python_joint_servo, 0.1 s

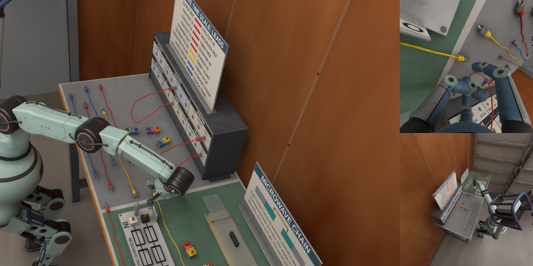R joints 48 63 29 28 109 -139, 438 -378 51, -5 56 -82, -2 82 57, 31, tips 0 28 102, 18 10 146, -18 11 147. Torso joints 218. Base. Camera -18 -1400 1418, 36 64 -68, 92 -36 16
arm.servo_j([0.839, 1.101, 0.506, 0.492, 1.904, -2.420])
arm.gripper.move(0.031)
arm.move_thumb(0.000, 0.028, 0.102)
arm.move_index(0.018, 0.010, 0.146)
arm.move_middle(-0.018, 0.011, 0.147)
torso.move(0.218)
base.move(0.000, 0.000, 0.000)

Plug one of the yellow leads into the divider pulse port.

arm.servo_j([0.840, 1.140, 0.474, 0.498, 1.905, -2.453])
arm.gripper.move(0.030)
arm.move_thumb(0.000, 0.028, 0.103)
